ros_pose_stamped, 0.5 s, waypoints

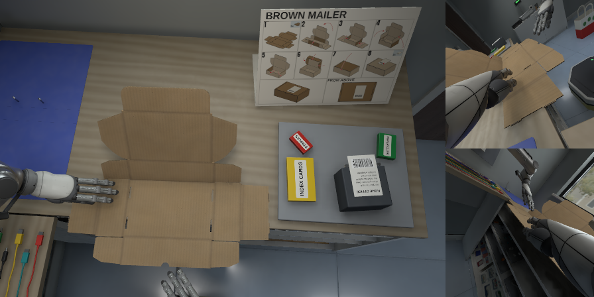R 284 -42 849, 23 20 -95, 71 64 31, 37, tips 30 105 101, 29 155 104, 5 161 116, -19 156 106. L 550 304 875, 1 -8 -100, -8 99 -8, 39, tips 30 -105 101, 29 -155 105, 5 -165 110, -19 -156 106. Base. Camera 378 -117 1882, 33 2 -94, 6 -100 0
right_pose: {position: {x: 0.2842, y: -0.0418, z: 0.8489}, orientation: {x: 0.403, y: 0.902, z: 0.142, w: 0.064}}
right_gripper: {position: 0.0372}
right_thumb: {thumb_x: 0.0304, thumb_y: 0.1047, thumb_z: 0.1011}
right_index: {index_x: 0.0290, index_y: 0.1551, index_z: 0.1043}
right_middle: {middle_x: 0.0047, middle_y: 0.1610, middle_z: 0.1160}
right_ring: {ring_x: -0.0187, ring_y: 0.1562, ring_z: 0.1057}
left_pose: {position: {x: 0.5505, y: 0.3038, z: 0.8754}, orientation: {x: -0.041, y: 0.998, z: -0.040, w: 0.002}}
left_gripper: {position: 0.0392}
left_thumb: {thumb_x: 0.0304, thumb_y: -0.1045, thumb_z: 0.1013}
left_index: {index_x: 0.0288, index_y: -0.1545, index_z: 0.1047}
left_middle: {middle_x: 0.0048, middle_y: -0.1654, middle_z: 0.1101}
left_ring: {ring_x: -0.0191, ring_y: -0.1560, ring_z: 0.1058}
base: {forward: 0.0000, left: 0.0000, turn_left: 0.000}

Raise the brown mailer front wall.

right_pose: {position: {x: 0.2856, y: -0.0388, z: 0.7613}, orientation: {x: 0.291, y: 0.930, z: 0.213, w: 0.070}}
right_gripper: {position: 0.0381}
right_thumb: {thumb_x: 0.0305, thumb_y: 0.1042, thumb_z: 0.1018}
right_middle: {middle_x: 0.0047, middle_y: 0.1638, middle_z: 0.1120}
left_pose: {position: {x: 0.5564, y: 0.1832, z: 0.8616}, orientation: {x: -0.002, y: 1.000, z: -0.023, w: 0.002}}
left_gripper: {position: 0.0394}
left_thumb: {thumb_x: 0.0307, thumb_y: -0.1044, thumb_z: 0.1007}
left_middle: {middle_x: 0.0044, middle_y: -0.1654, middle_z: 0.1106}
left_ring: {ring_x: -0.0190, ring_y: -0.1565, ring_z: 0.1055}
base: {forward: 0.0000, left: 0.0000, turn_left: 0.001}
